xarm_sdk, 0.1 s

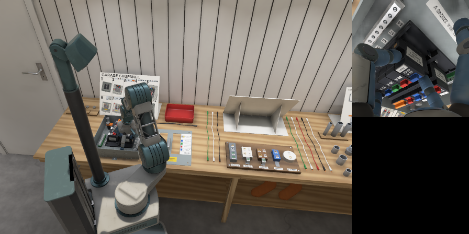R 126 490 870, -10 28 -96, -88 42 21, 48, tips 0 -33 156, 97 0 156, 0 34 157, -97 0 156. Base. Camera 23 -620 1939, 27 71 -65, 94 -35 1
arm.set_servo_cartesian([126.4, 490.4, 869.6, 167.6, 11.8, -118.0])
arm.set_gripper_position(255)
arm.move_thumb(0.0, -32.9, 156.3)
arm.move_index(97.2, 0.0, 155.6)
arm.move_middle(0.0, 34.2, 157.0)
arm.move_ring(-97.0, 0.0, 156.0)
base.move(0.0, 0.0, 0.0)

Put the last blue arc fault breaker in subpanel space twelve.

arm.set_servo_cartesian([126.4, 490.6, 873.5, 167.5, 11.8, -118.0])
arm.set_gripper_position(268)
arm.move_thumb(0.0, -34.5, 156.1)
arm.move_middle(0.0, 36.1, 157.0)
arm.move_ring(-96.7, 0.0, 156.2)
